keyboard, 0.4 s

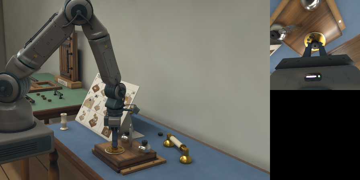R -74 525 1280, 0 100 -1, 2 -1 -100, 24. Base. Camera 606, 0 23 97, 100 -2 0

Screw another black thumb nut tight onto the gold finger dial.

> e21 x11
